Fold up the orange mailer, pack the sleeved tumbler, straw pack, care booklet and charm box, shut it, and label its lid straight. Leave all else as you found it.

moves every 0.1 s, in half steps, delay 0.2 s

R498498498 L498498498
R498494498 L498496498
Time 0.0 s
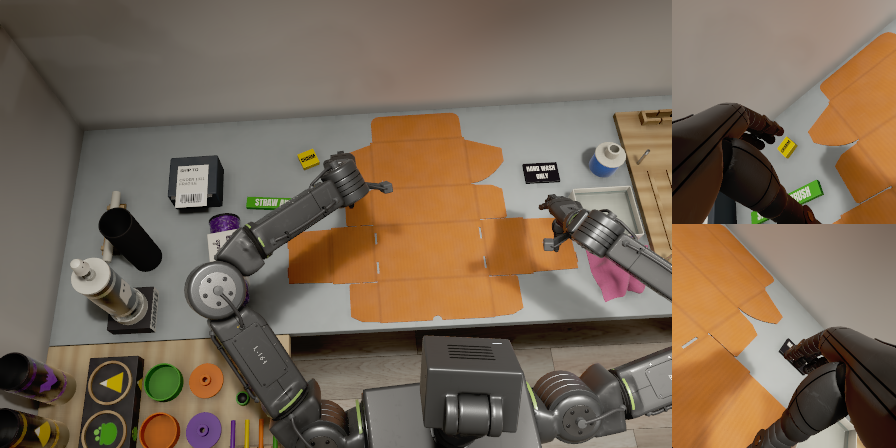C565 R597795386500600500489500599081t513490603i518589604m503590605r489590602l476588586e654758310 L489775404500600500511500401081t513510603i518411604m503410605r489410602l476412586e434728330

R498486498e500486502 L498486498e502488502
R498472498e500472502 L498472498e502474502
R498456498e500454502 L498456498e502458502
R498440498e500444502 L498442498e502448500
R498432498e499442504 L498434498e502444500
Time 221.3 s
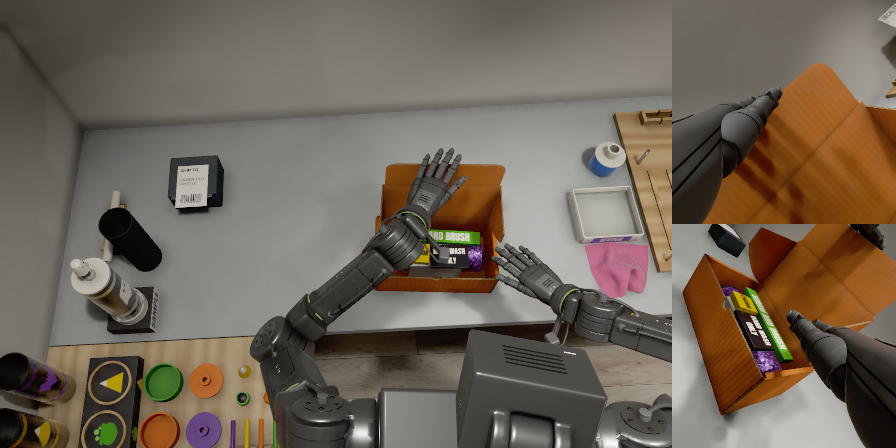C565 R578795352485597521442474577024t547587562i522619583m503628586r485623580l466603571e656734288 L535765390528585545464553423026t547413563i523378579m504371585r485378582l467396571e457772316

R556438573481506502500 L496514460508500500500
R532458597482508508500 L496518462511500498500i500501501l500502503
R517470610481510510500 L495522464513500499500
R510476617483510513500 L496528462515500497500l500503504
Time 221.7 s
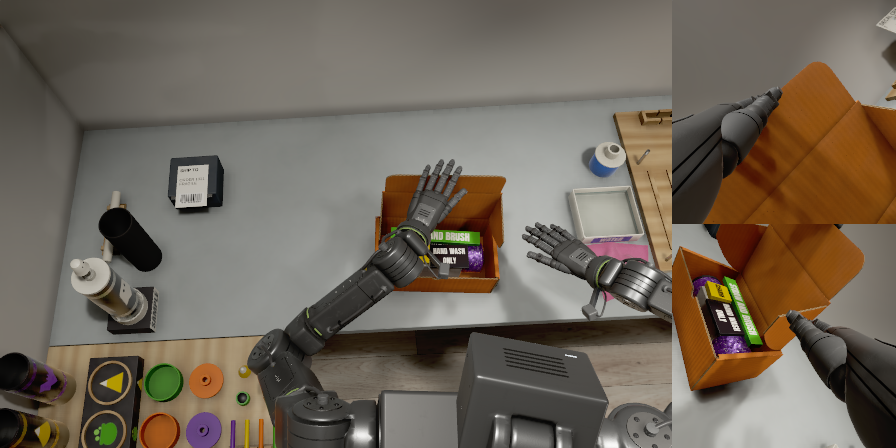C565 R591784360488599512442483580024t547587562i522620582m503628586r485623580l466603571e659722284 L535766385528582550464557426026t547413563i523377579m504371585r485378582l466395569e455775311

R507478618483512513500 L496536462517500497500i500502502
R505480620485512513500e460504592 L496550462521500498500
R500482616485512511500 L498562463523500499500i500503503l500505506
R466488593490510510500 L497574467523500499500r500502502l500506508
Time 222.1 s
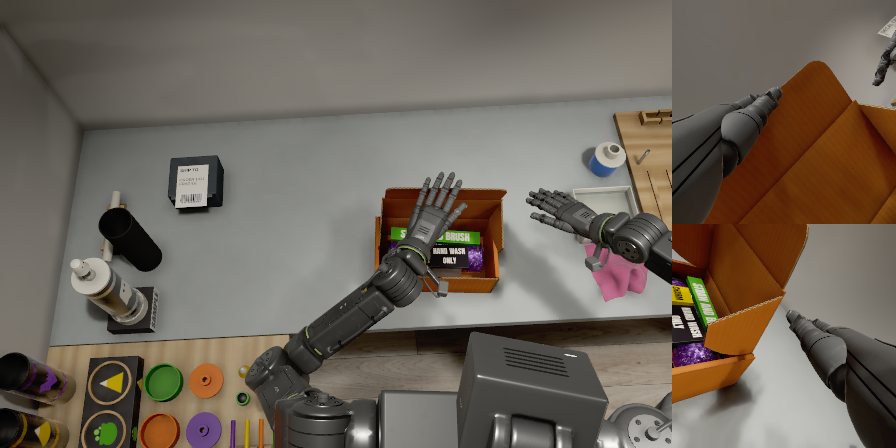C565 R593780377482598503448488584024t547587562i523620582m503628586r485623580l466603571e656723296 L535768379529576558464565433026t547413563i522378579m504371585r485377581l466393567e454779304

R424496559 L498586473519500498500m500501501l499506508e507530408
R387504531 L498590481517502497500m500501502r500503504l499507508e517528412
R368504515 L499586487517502497500i500502503r500501502l500507508e529526414
R359504507 L497582493519502498500i500502502r500499500l500506506e549526414
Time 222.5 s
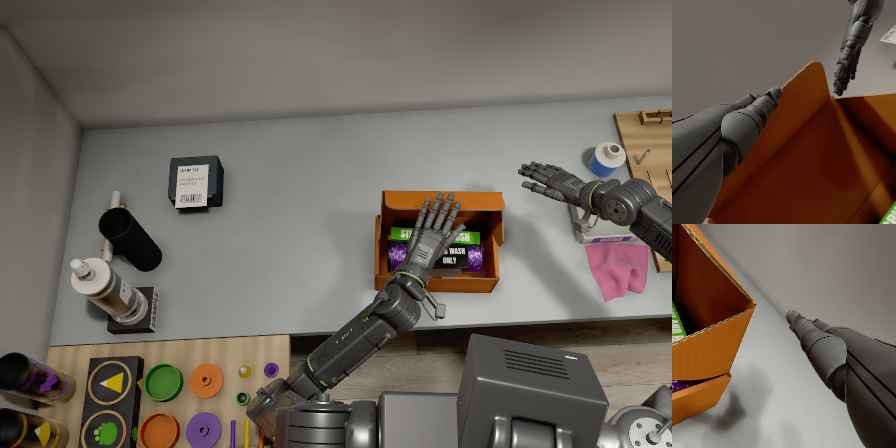C565 R587778391477597498452490587024t547587562i522620582m503628586r485623580l466603571e649724309 L534777375528567569465574442025t547413563i522380581m504371585r485378582l466394569e454784290

R360502503 L500580502521500496500i500500501l500506505e580528411
R369504503 L501578516527500498500i500499499r500498498
R381506503 L501578525531502498500m500500499l500505504e703516400
R391508503 L500568518525502499500i500498498l500504504e686502423
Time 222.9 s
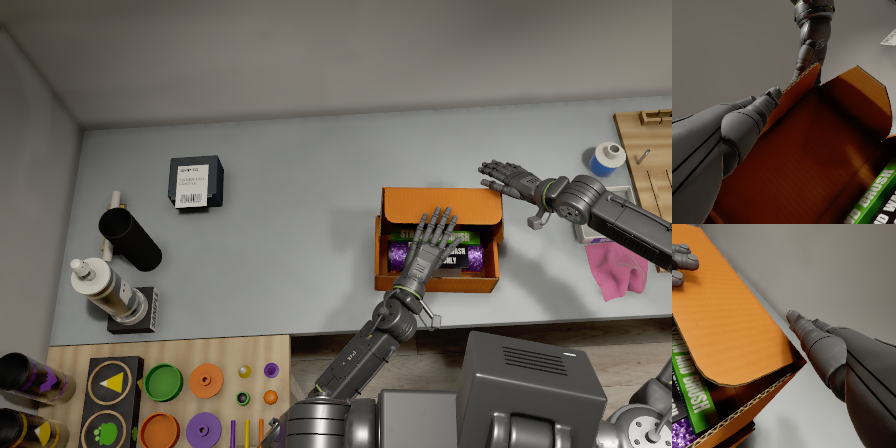C565 R566779392477597498453491587024t547587562i522620582m503628586r485623580l466603571e641724319 L534788375529558576466581452025t547413563i523380583m504371586r485379583l467400574e461788277

R399508503 Li500499498m500500499l500503503e626494455
R424504502 Li500498497m500501500r500501501
Lm500501500r500501501l500502502
L498506498m500497496r500501501
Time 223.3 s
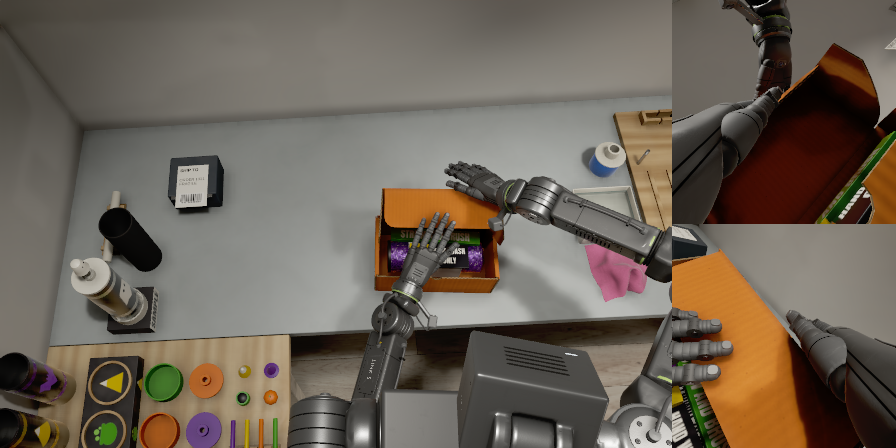C565 R550780393477597498453491587024t547587562i522620582m503628586r485623580l466603571e631727328 L535797378530547583465586463023t547413563i522381583m504374589r485377580l466400574e487790265

hold
Lm499496495l501501502
Ll501501502
Lm500501500l501500501
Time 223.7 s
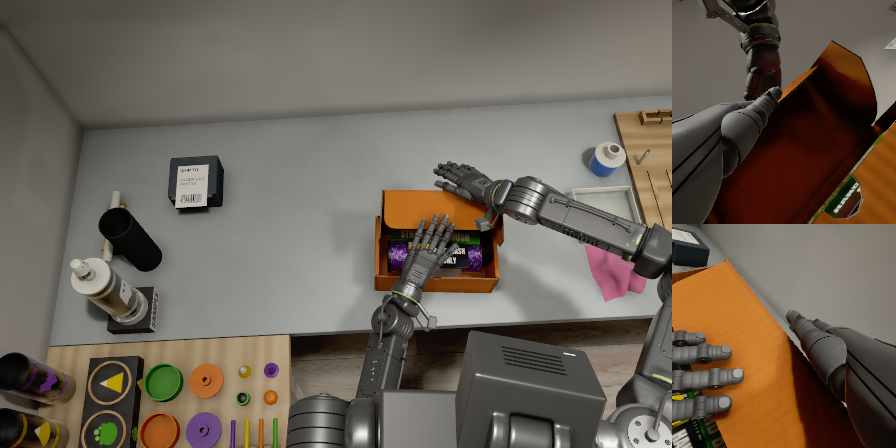C565 R546781393477597498453490587024t547587562i523620582m503628586r485623580l466603571e627728330 L534798378530547583465586464023t547413563i522381584m504374589r485378582l466399574e490790264

R499500496 L497502497498500500500m500501500
R496510471498502500500 L483500484494502501500m500498498l501500499e449504499
R494522441494502499500 L466502468489504502500l501501501e403504494
R493522429492502500500 L463508455483506503500m500498497l500501500
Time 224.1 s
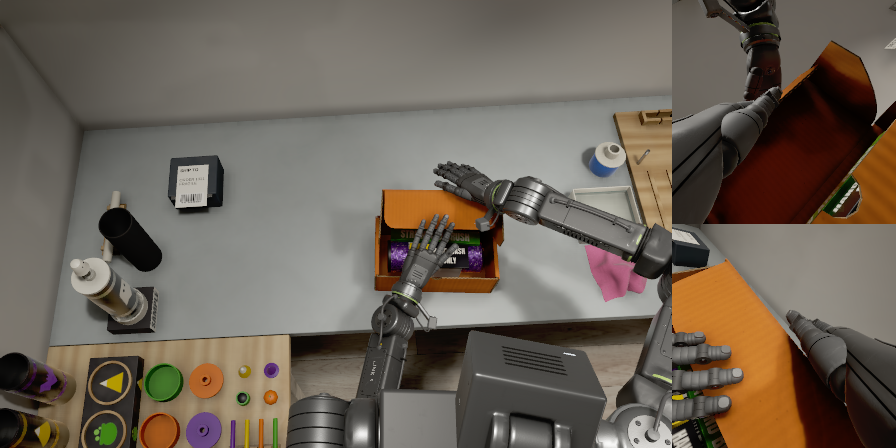C565 R546781393477597498453490587024t547587562i522620582m503628586r485623580l466603571e627728330 L534798378530547583466586463023t547413563i522381584m504374589r485378582l466398573e490790264

R490516430490502500500 L470514449481506502500m500497496
R493512437490500500500t500499502 L482520449477506501500m500498497l498500499
R492512441488500499500 L488524450477506501500m500498497
R494514441486500499500e512500490 L490528451475506501500l497499498
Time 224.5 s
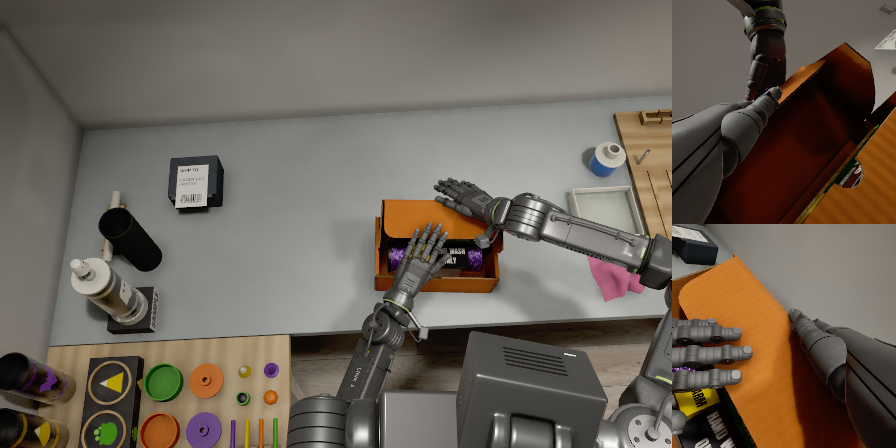C565 R545783383476597495454493589023t546589560i523620582m503628586r485623580l466603571e630730327 L530799371531554578463583458024t547413563i522381584m504372587r485378582l469399574e475790262

R494518441486498499500t501498503e510500492 L490532451475506501500m500499499
R494520441486498499500 L490534449473504502500m500499498r500501501l497499497
R495526440488498499500t501497503 L490536449471506502500i500497497l498499497
R495530440490500500500t500499501 L492536451471506502500m500499498l498499496
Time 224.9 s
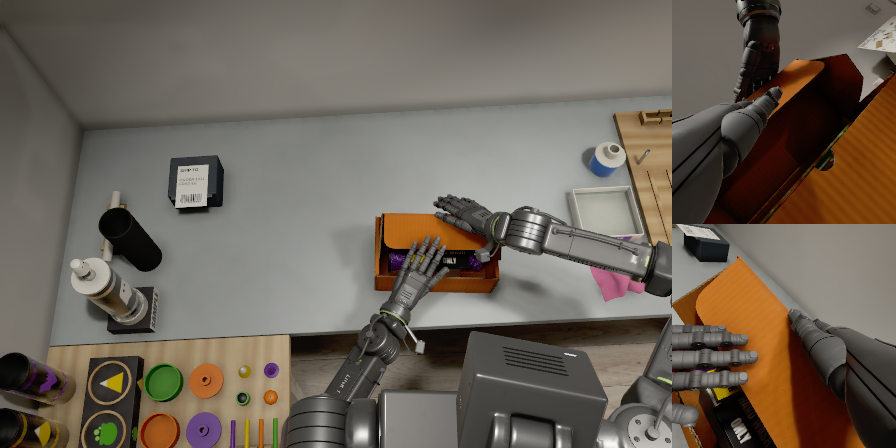C565 R545785375476596489454498589024t547588562i522620581m503628586r485623580l466603571e632730325 L529803364533563570461577449024t547413563i522381584m504371586r485377581l467398574e462788262

R495530446492500498500t500500499 L493536458473506502500m499499498l499498496
R496530454t500501499 L493536464475504503500m499499497r499502502l501498497
R496526462494498499500i500499502 L494534470477504503500l501500500e455484527
R498518473 L496526479m499499497r499503503e466488523
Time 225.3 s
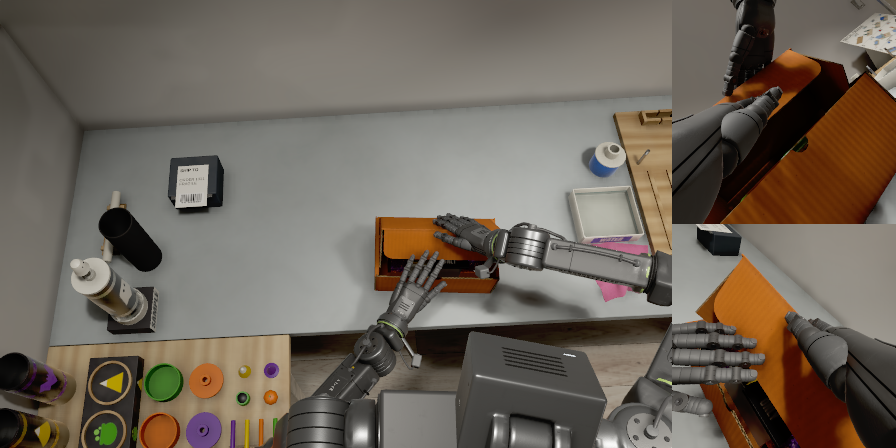C565 R544789366476596485454503589026t547586563i522621580m503628586r485623580l466603571e634732323 L528809356534572560459569440025t547413563i522379581m504372587r486377580l465397571e452785263

Lm499499496r498503504l501500501e477492520
R499504494498500500500i501497503 Lm500497496l501500501
R499502496i501496504 Lm500499498r498504504
Ri501497503 Lm500500501r498503504
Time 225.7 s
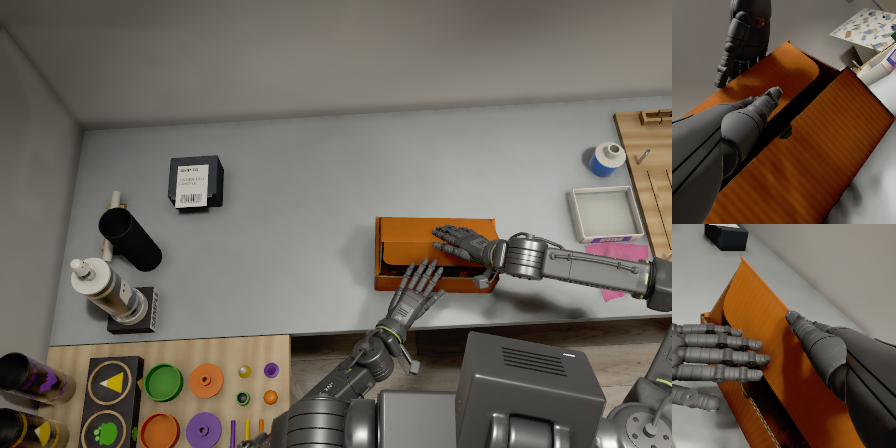C565 R544792362476596483454504588025t547587563i522622580m503628586r485623580l466603571e635734322 L527812353534577554458564436026t547413563i522378580m503371586r486377580l466397571e447784265

Ri501498502 Lr498504504
Lr498504504
R501502496500498500500 L502508498r497504504l500500499
R503504495500496500500 L505518495496498499500
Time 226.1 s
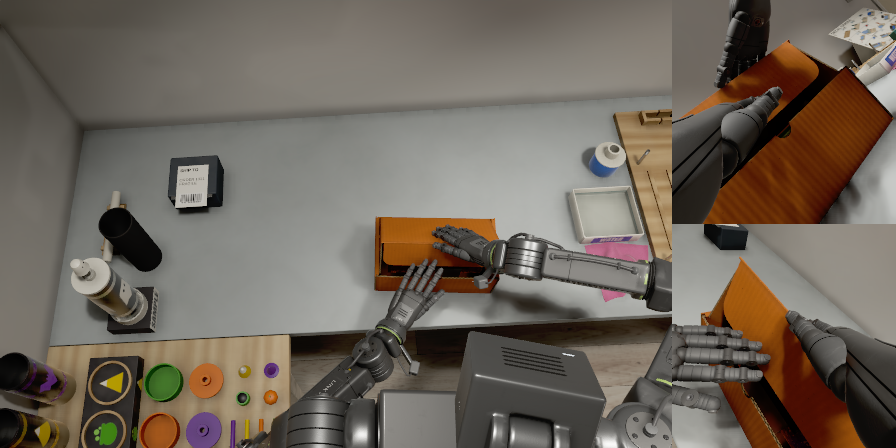C565 R544792362476595482454505589025t547587563i522621581m503628586r485623580l466603571e635735322 L527813353534577554458564436026t547413563i522378580m503370585r486377581l467397572e446783266

R504512491502496500500 L506524493r497504504
R503520486506498499500 L504528491l499500500
R502526482511498498500 L500524490498498500500r498504505l500500501
R500528482515500499500 L501520488
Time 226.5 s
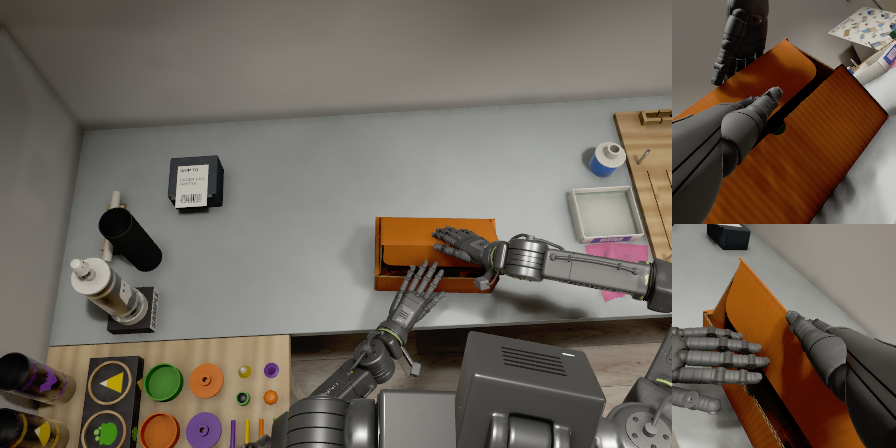C565 R544793361476596482453504588025t547587563i523621581m503629586r485623580l466603571e635735322 L528815352534577554458564435026t547413563i522378580m503371586r485378581l467397571e448784264

R499528484516500499500 L499514487r499503503
R499528485516500499500i500497503 L499510487r499501501
R499534485521500498500 L498504473l500500499
R498544481527500498500m500499501 L493496458498500502500r499502501
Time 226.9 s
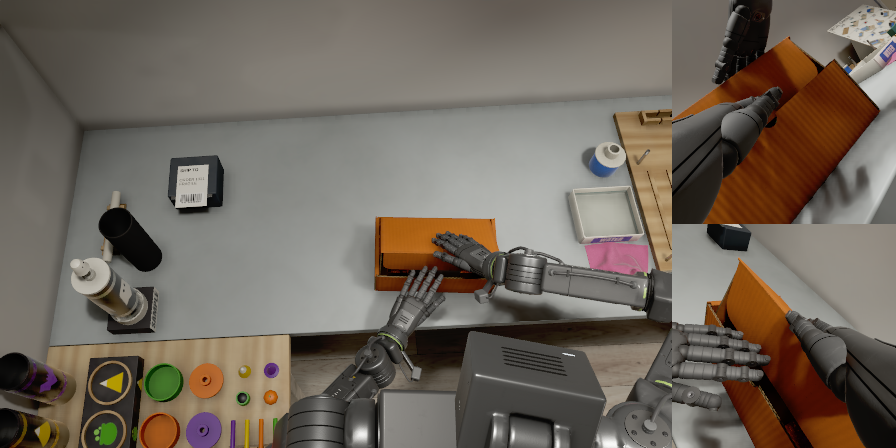C565 R544797359476597490453498588026t547587563i523621580m504629585r485623580l466603571e636739320 L528818351534577554459564435026t547413563i522378580m503371586r485381585l467397572e451785261

R498554479533500497500e499556465 L471480453495502503500
R498562479533500497500i499497504m500498502 L443466459492506507500
R498564481535500497500i499496505 L417454476490510508500r501496496l500500501
R497568485533500499500 L398446490488512510500
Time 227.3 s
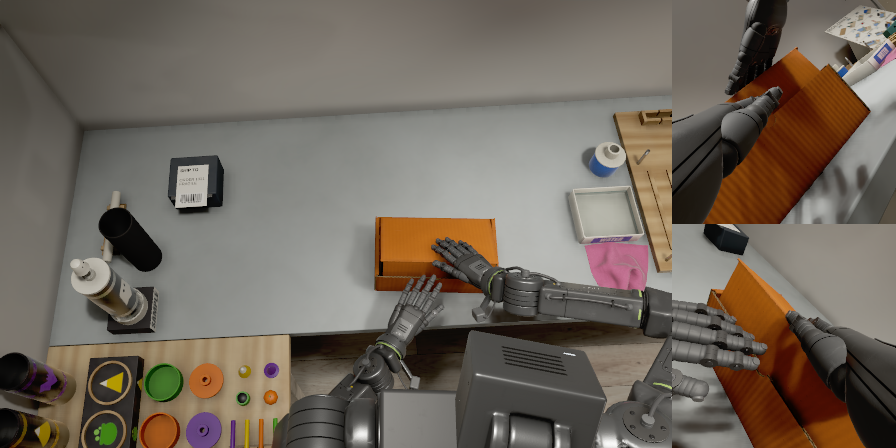C565 R544803358477597504453485587026t547587563i523621580m504630584r485623580l466603571e636745315 L526817345533578553458562434026t547413563i522378580m503371586r484383586l467397571e450784256

R498568489533498499500m500497503 L390440499488514510500l499500500
R500566492531498498500 L387438502485514511500r500498498
R501548494 L387436504485514511500r500499499
Rm501497503 L384436506485514511500
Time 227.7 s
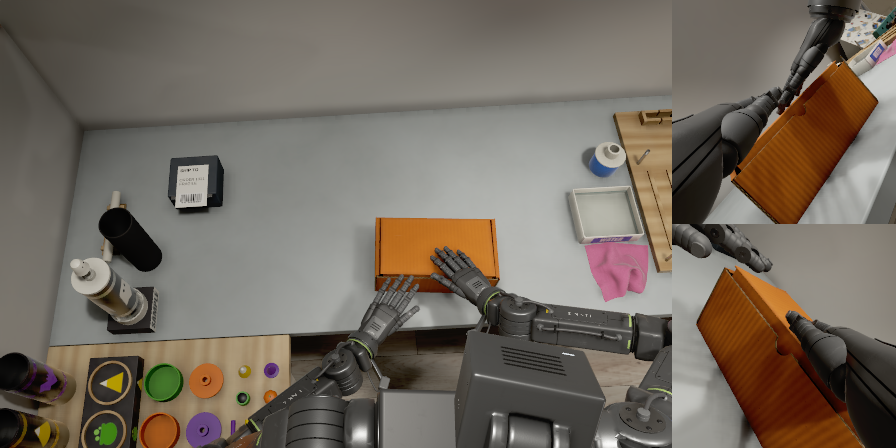C565 R544813357478595521452471583025t547587563i522619582m503629585r485623580l466603571e635755308 L511809343533583546451556433026t547413563i522378580m503371586r485379583l466397572e430772262

R511494498505494495500m501497504r500499501 L384436508485512511500l501500500
R520466500500486492500m501498503 L388438509487512512500
R534444503498478489500m501497504r500499501e540428523 L419452505490510508500
R545430508496474491500i501500500r500499501e548410525 L454470503
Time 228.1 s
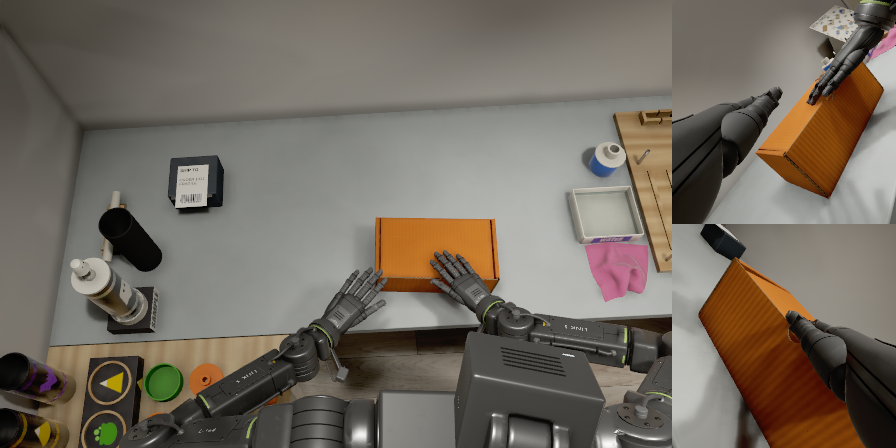C565 R545817357478593528451465580025t547587563i522620582m503630584r485623580l466603571e634760304 L492800344531588536443548433026t547413563i522378580m503371586r485378582l466397571e411749270

R563432511496470491500i500502498m500500499e556394516
R579436515495466493500i500503497m500501499
R594440520495462495500i500502498
R601444524497462497500m500501499
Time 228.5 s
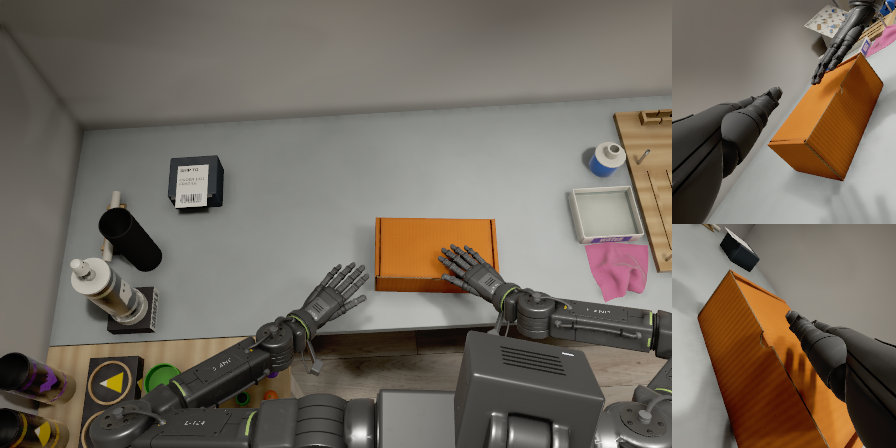C565 R552807358480595524438469572024t547587563i523619583m504627587r485622582l466603571e641749307 L484795344530590532440544433026t547413563i522378580m503371586r485378582l467397571e405733273

R607448527497462497500
R604450528498464500500
R583460524498474500500
R554472518
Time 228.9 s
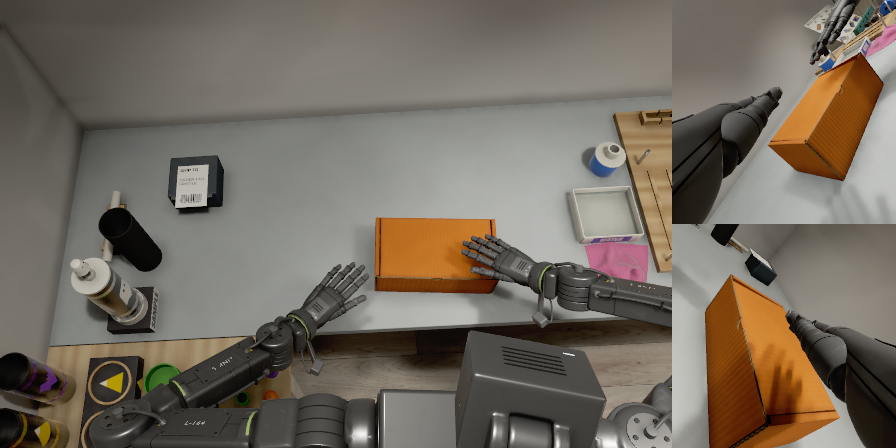C565 R566800361478596517424472558025t547587563i523621581m504629586r485622582l466603571e649729307 L484795344530590532440544433026t547413563i522378580m503371586r485378582l467397571e405733273

R527486508
hold
hold
hold
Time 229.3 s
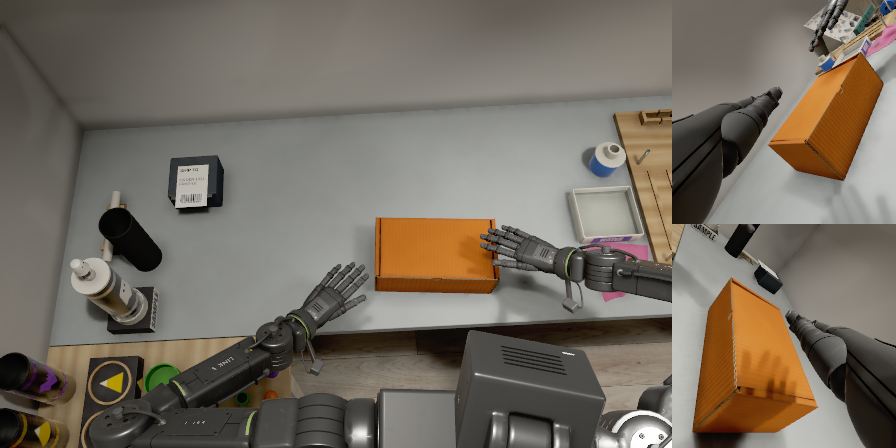C565 R575795364476596515419472551025t547587563i523621581m504629585r485622582l466603571e649714310 L484795344530590532440544433026t547413563i522378580m503371586r485378582l467397571e405733273

hold
hold
L501498496
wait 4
L500500498t507505502i500504504m500502501r500501501
